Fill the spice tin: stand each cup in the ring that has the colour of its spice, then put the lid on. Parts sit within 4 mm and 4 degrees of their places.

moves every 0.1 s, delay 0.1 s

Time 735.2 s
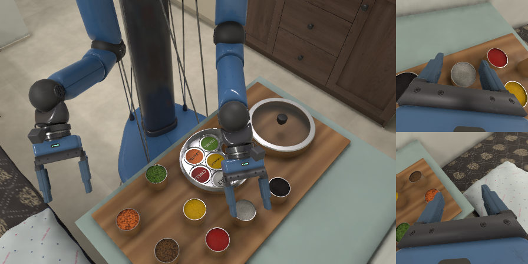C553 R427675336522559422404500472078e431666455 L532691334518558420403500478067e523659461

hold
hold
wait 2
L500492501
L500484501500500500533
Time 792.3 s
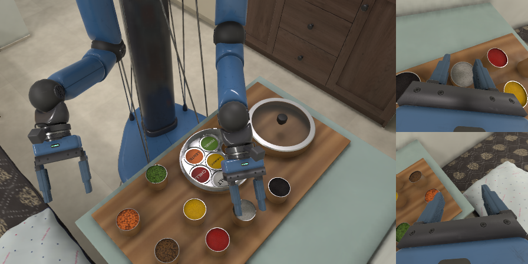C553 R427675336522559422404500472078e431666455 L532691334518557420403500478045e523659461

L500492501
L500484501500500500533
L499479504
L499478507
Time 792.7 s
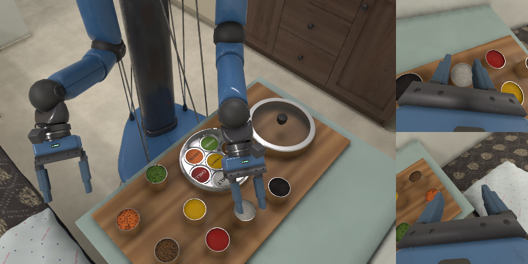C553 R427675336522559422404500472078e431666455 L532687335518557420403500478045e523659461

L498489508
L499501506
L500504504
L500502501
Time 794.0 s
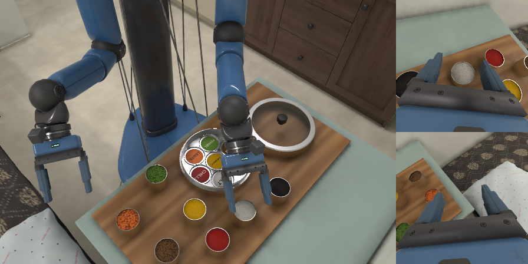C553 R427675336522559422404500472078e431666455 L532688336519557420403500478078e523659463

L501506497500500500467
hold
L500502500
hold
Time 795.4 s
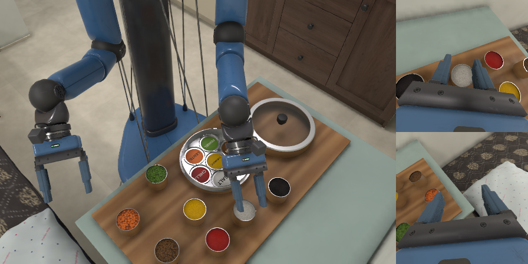C553 R427675336522559422404500472078e431666455 L532685335519557420403500478045e523659462

L499501506
L500504503
L500502501
hold
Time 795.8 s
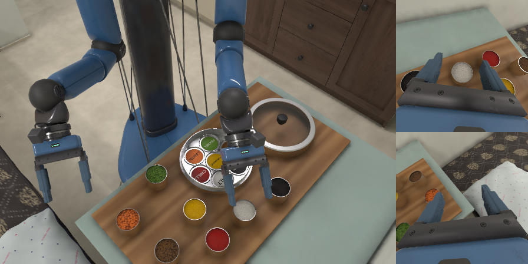C553 R427675336522559422404500472078e431666455 L531683338518557420403500478078e523660464

hold
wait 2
L501506497
L501513495
L501514494
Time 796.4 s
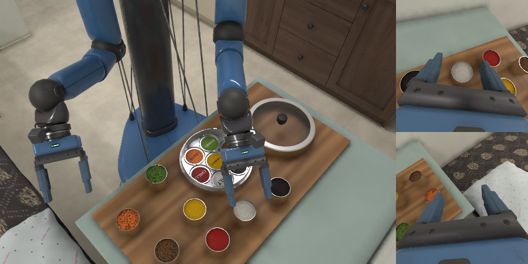C553 R427675336522559422404500472078e431666455 L531684337519558420403500478078e523660464

L501512494
L501509496
L501506497500500500467
hold
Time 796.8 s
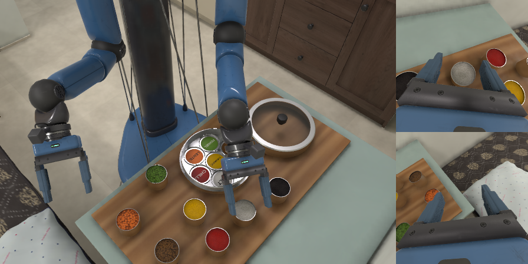C553 R427675336522559422404500472078e431666455 L532690335519557420403500478078e523659462

L500501499
L500501500
hold
hold
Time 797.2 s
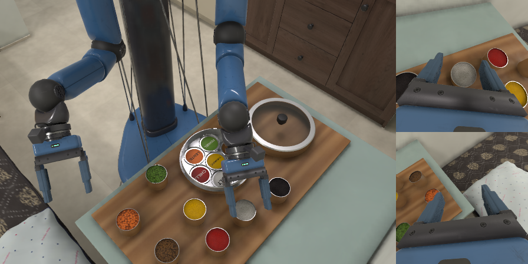C553 R427675336522559422404500472078e431666455 L532691334519558420403500478068e523659461

hold
hold
hold
L500492500
L499484501500501500533
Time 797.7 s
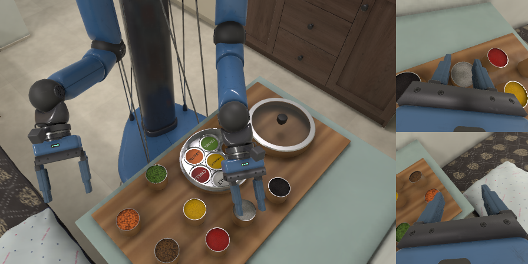C553 R427675336522559422404500472078e431666455 L532691334519558420403500478045e523659461

L499478504
L499478508
L498489508
L498501506
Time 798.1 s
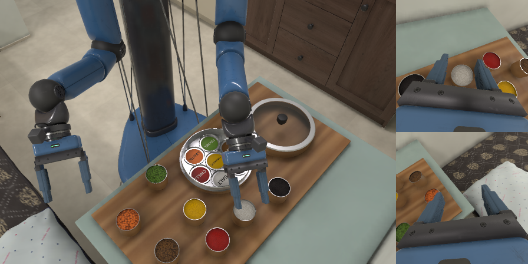C553 R427675336522559422404500472078e431666455 L532684336518557420402500478056e523659462

L499504503
L500502501
hold
hold
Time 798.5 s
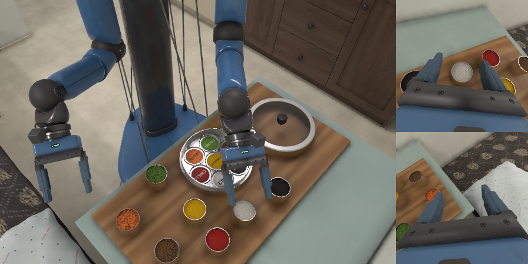C553 R427675336522559422404500472078e431666455 L531683338518558420402500478078e523660464

L501506497
L501513495
L502514494
L502512494
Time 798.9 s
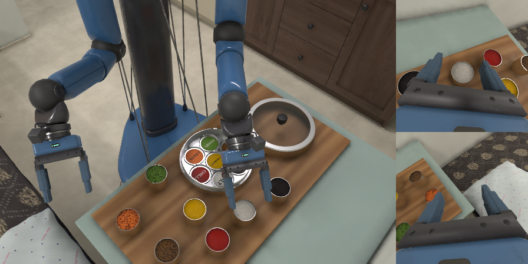C553 R427675336522559422404500472078e431666455 L531686337518558420402500478078e523659463

L501509495
L500506497500500500467
L500503499
L500502500
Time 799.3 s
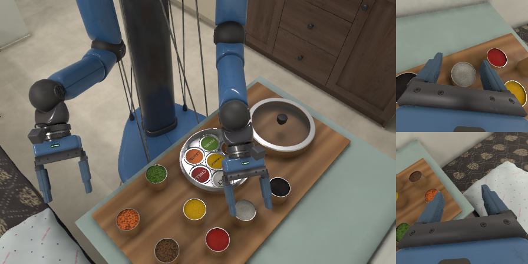C553 R427675336522559422404500472078e431666455 L532690335518558420402500478078e523659461

hold
hold
hold
hold
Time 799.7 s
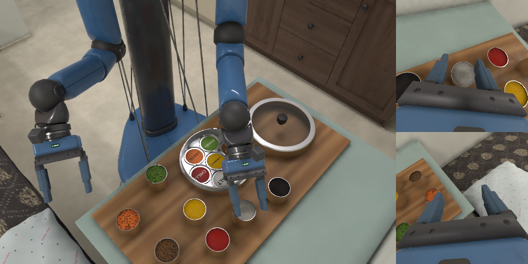C553 R427675336522559422404500472078e431666455 L532691334518558420402500478055e523659461

hold
hold
L500492500
L500483501500500500533
L499478504
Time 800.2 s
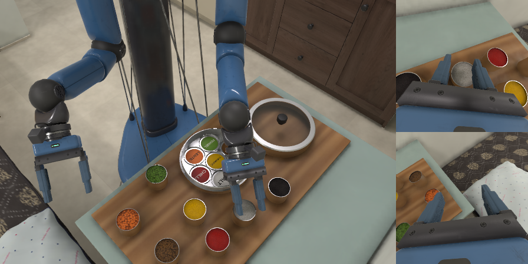C553 R427675336522559422404500472078e431666455 L532690335518558420402500478045e523659461

L498478507
L498489508
L499501506
L499505503
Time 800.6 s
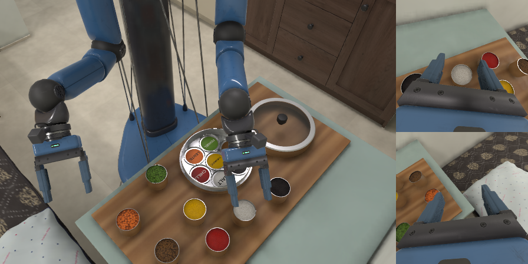C553 R427675336522559422404500472078e431666455 L531682337518558420402500478076e523659463

L500502501
hold
hold
L500506498
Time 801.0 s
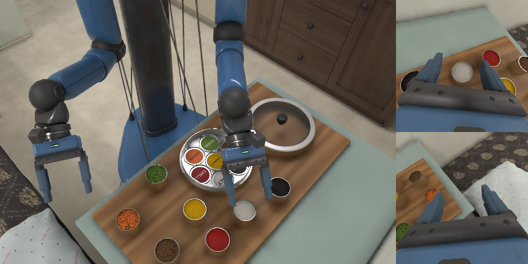C553 R427675336522559422404500472078e431666455 L531683338518558420402500478078e523660464

L501513495
L501514494
L501512494
L501509496
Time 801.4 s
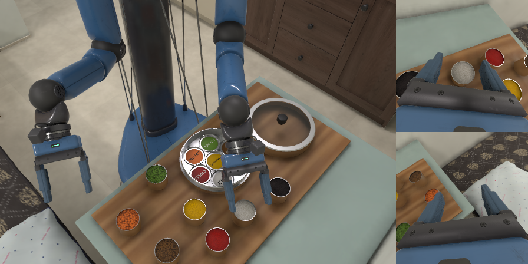C553 R427675336522559422404500472078e431666455 L532688336518558420402500478078e523659463

L501506497500500500467
L500503499
L500502499
L500501500
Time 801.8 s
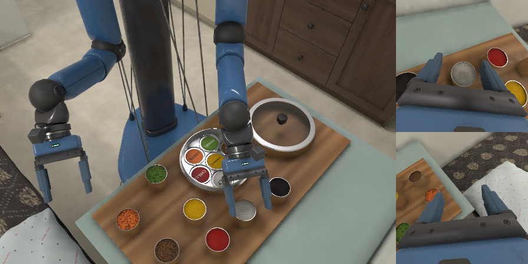C553 R427675336522559422404500472078e431666455 L532691335518558420402501478078e523659461

hold
hold
hold
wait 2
L500492500
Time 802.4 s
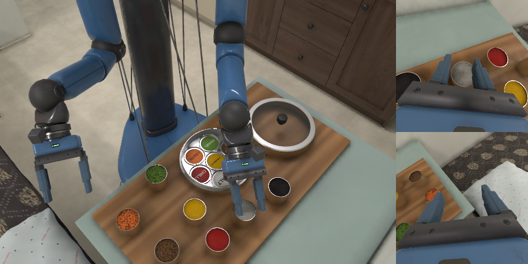C553 R427675336522559422404500472078e431666455 L532691335518558420402500478045e523659461

L499484501500500500533
L499478504
L499478507
L499489508
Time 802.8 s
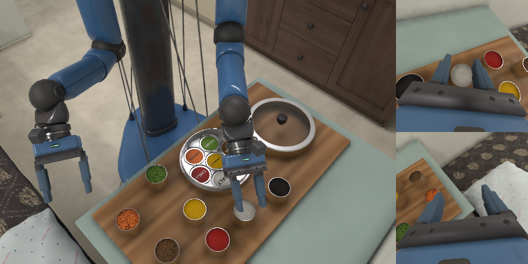C553 R427675336522559422404500472078e431666455 L532685335518558420402500478045e523659462

L498501506
L499504503
L500502501
hold
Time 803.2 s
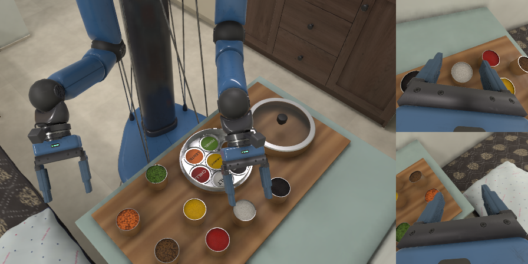C553 R427675336522559422404500472078e431666455 L531683338518558420402500478078e523660464

hold
L501506498
L501513495
L502514493
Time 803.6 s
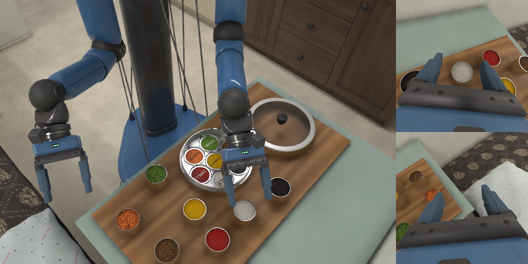C553 R427675336522559422404500472078e431666455 L531683338518558420402500478078e523660464

L502512494
L501509496
L500506497500500500467
L500503499
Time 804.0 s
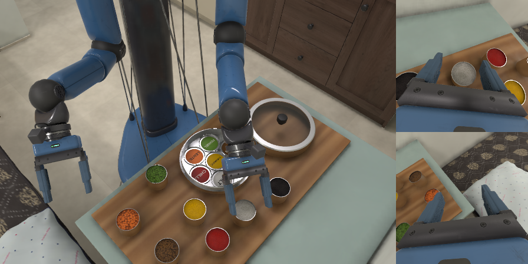C553 R427675336522559422404500472078e431666455 L532690335518558420402501478078e523659462

L500502500
hold
hold
hold
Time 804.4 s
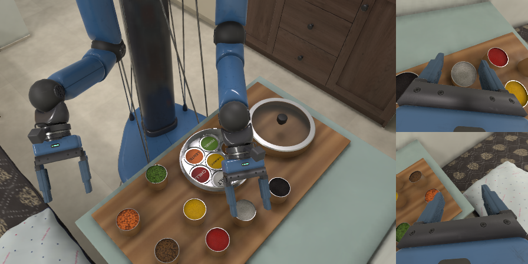C553 R427675336522559422404500472078e431666455 L532691335518558420402501478066e523659461

hold
hold
hold
L500492500
L500484501500500500533
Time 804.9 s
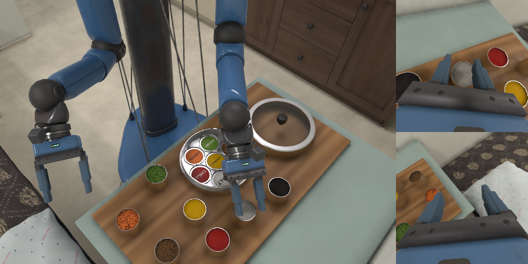C553 R427675336522559422404500472078e431666455 L532691335518558420402500478045e523659461

L499478504
L498478507
L498489508
L499501507
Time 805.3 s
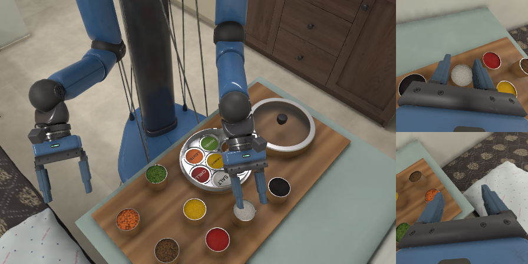C553 R427675336522559422404500472078e431666455 L532683336518558420402500478053e523659462

L499504503
hold
L500501500
hold
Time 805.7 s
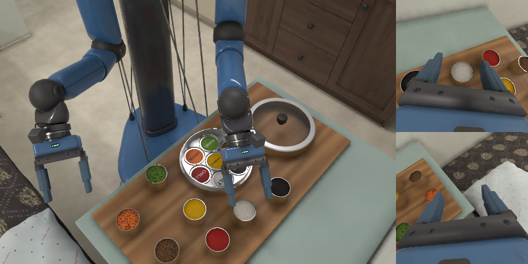C553 R427675336522559422404500472078e431666455 L531683338518558420402500478078e523660464

L501501500
L501506498
L501511495
L501513494
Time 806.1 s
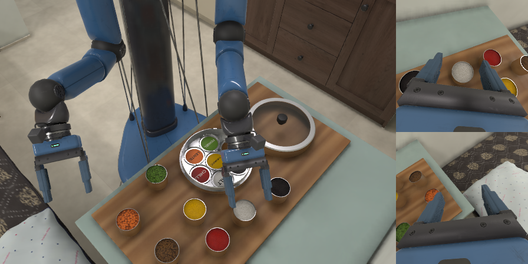C553 R427675336522559422404500472078e431666455 L531685337518558421402500478078e523660463

L501513494
L501509496
L501505498500500500467
L500503499
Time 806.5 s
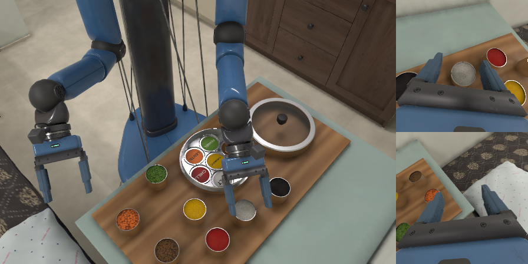C553 R427675336522559422404500472078e431666455 L532690335518558420402501478078e523659462

L500502499
hold
L500500500
hold
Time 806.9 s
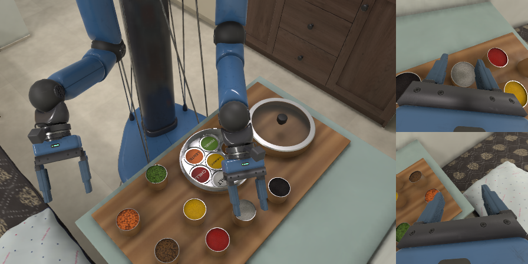C553 R427675336522559422404500472078e431666455 L532691334518558421402501478050e523659461

hold
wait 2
L500492500
L500484501500500501533
L499479504
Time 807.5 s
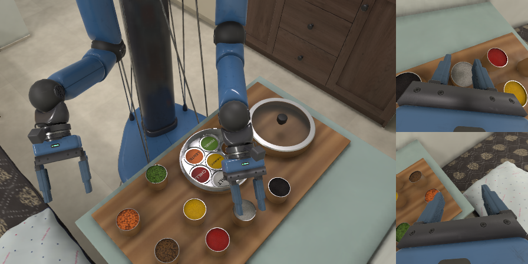C553 R427675336522559422404500472078e431666455 L532690335518558420402501478045e523659461

L499479507
L498489508
L498501506
L499504503
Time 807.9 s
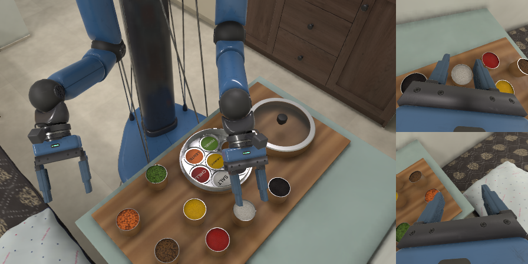C553 R427675336522559422404500472078e431666455 L531682337518558421402500478057e523659463

hold
hold
hold
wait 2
L501506498
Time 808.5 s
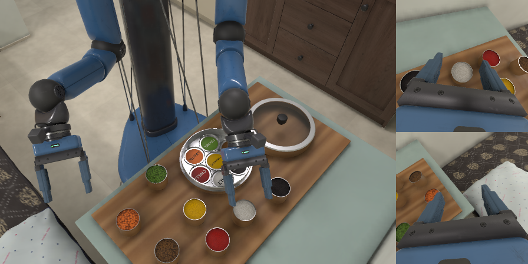C553 R427675336522559422404500472078e431666455 L531683338518558421402500478078e523660464

L501512495
L501514494
L501512494
L501509496
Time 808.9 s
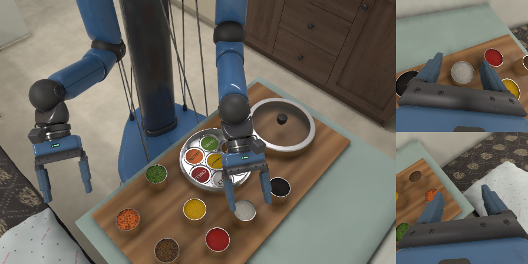C553 R427675336522559422404500472078e431666455 L531688336518558421402500478078e523659462

L501506498499500499467
L500503499
L500502499500500500500
hold
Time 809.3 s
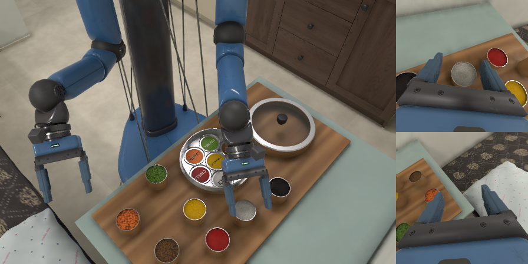C553 R427675336522559422404500472078e431666455 L532691335518557420402500478078e523659462

L500500500
hold
hold
hold
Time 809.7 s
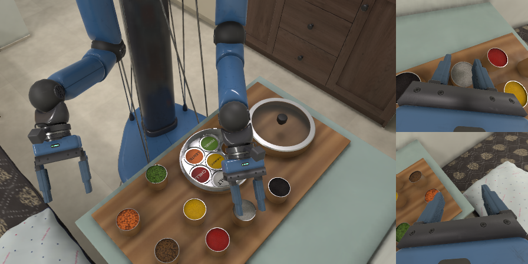C553 R427675336522559422404500472078e431666455 L532691335518557420402500478045e523659461

hold
L500492500
L500484501500500500533
L499479504
L498478507
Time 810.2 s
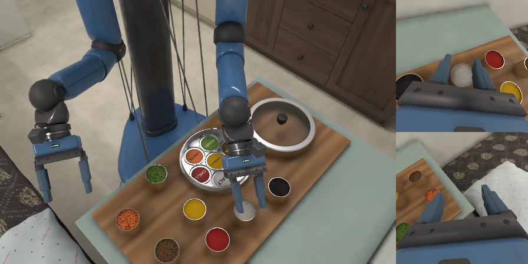C553 R427675336522559422404500472078e431666455 L532686335518557420402500478045e523659461

L498489508
L499501506
L500504503
L500502501
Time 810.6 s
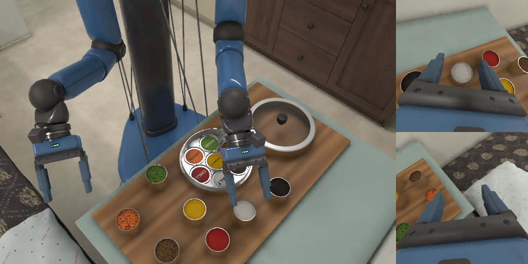C553 R427675336522559422404500472078e431666455 L531683338518557420402500478078e523660464

hold
hold
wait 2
L501506497
L501512495
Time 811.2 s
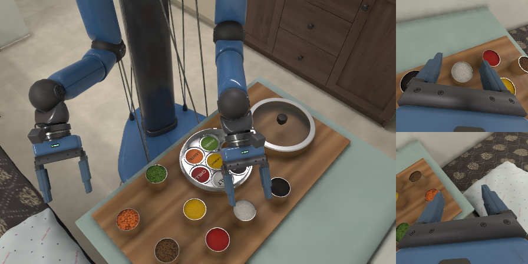C553 R427675336522559422404500472078e431666455 L531683338518557420402500478078e523660464

L501513494
L501512494
L501509496
L501506497500500500467
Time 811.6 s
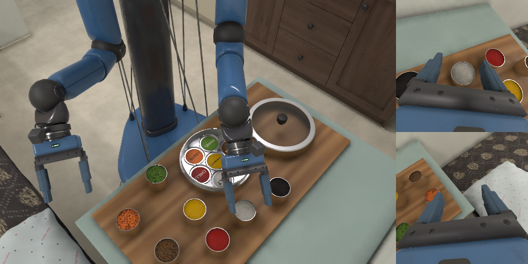C553 R427675336522559422404500472078e431666455 L532689335518558420402500478078e523659462

hold
L500502499
hold
hold
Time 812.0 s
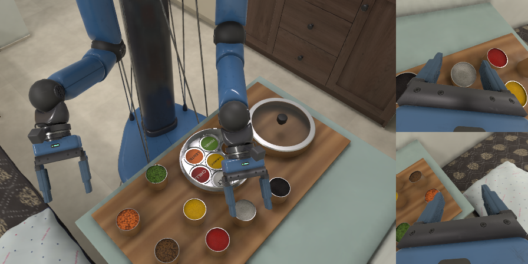C553 R427675336522559422404500472078e431666455 L532691334518558420402500478078e523659461

hold
hold
hold
hold
L500492501
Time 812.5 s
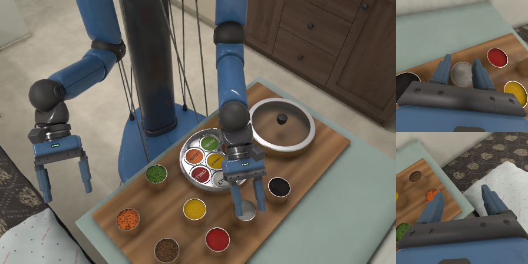C553 R427675336522559422404500472078e431666455 L532691334518558420402500478045e523659461

L500484501500500500533
L499479504
L498478507
L498489508
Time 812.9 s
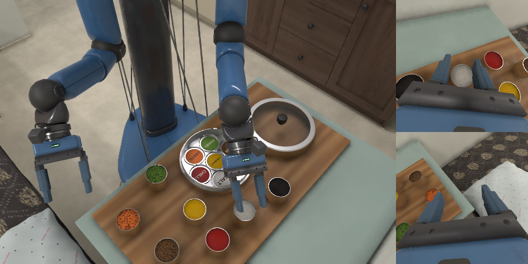C553 R427675336522559422404500472078e431666455 L532685335518558420402500478053e523659462

L499501506
L500504504
hold
hold
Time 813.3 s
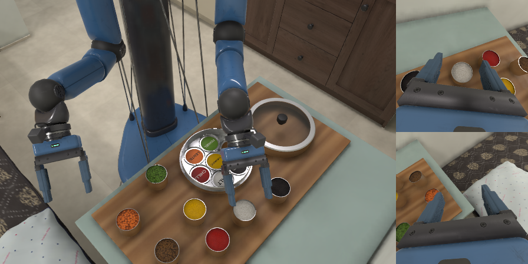C553 R427675336522559422404500472078e431666455 L531683338518558420402500478078e523660464

L500500500
L500501499
L500506497
L501512495
L502514494
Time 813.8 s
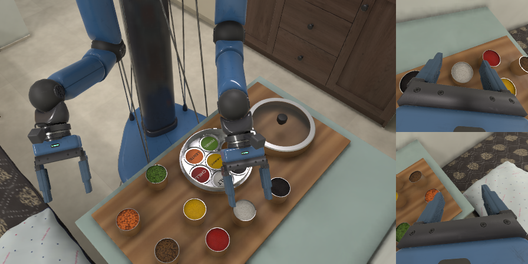C553 R427675336522559422404500472078e431666455 L531684338518558420402500478078e523660463

L502512494
L501509496
L500506498500500500467
L500503499
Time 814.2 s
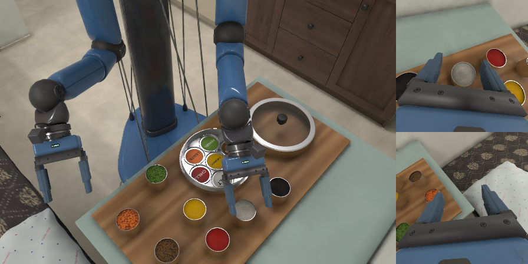C553 R427675336522559422404500472078e431666455 L532690335518558420402500478078e523659462

L500502499
hold
hold
hold
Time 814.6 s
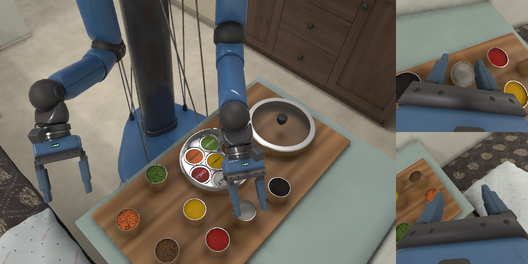C553 R427675336522559422404500472078e431666455 L532691334518558420402500478048e523659461

hold
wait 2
L500492500
L499484501500500500533
L499478504
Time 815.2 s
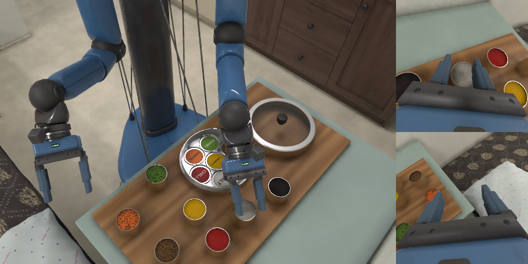C553 R427675336522559422404500472078e431666455 L532690334518558420402500478045e523659461

L498478508
L498489508
L499501506
L500504503
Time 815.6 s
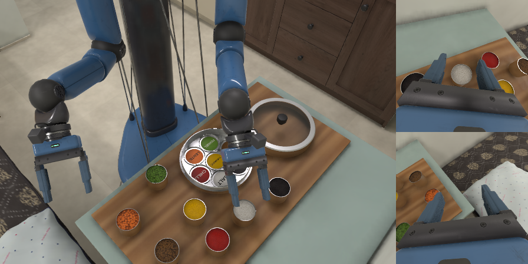C553 R427675336522559422404500472078e431666455 L531682337518558420402500478070e523659463

hold
hold
hold
L501506498
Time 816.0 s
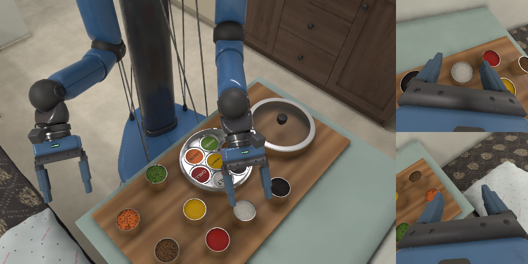C553 R427675336522559422404500472078e431666455 L531683338518558420402500478078e523660464

L501512495
L501514494
L501513494
L501509496
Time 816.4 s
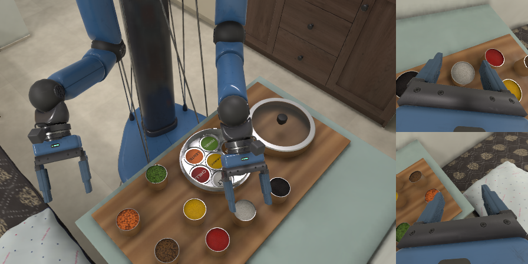C553 R427675336522559422404500472078e431666455 L532688336518558420402501478078e523659463

L501505498500500501467
L500503499
L500502499500500500500
hold
